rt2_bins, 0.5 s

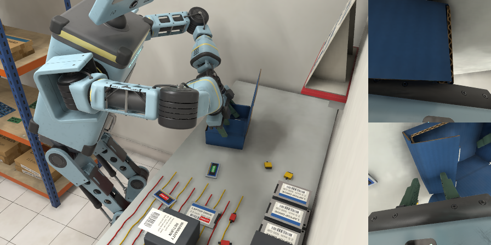R 491 -22 88, 35 30 -89, 11 93 36, 45. L 539 194 23, 66 -2 -75, 17 98 12, 20. Base. Camera 477 -1034 806, -11 82 -57, 99 14 -1

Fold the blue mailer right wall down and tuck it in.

0 132 131 116 123 108 121 170 128 128 128 128 128 128 208 128 128 128
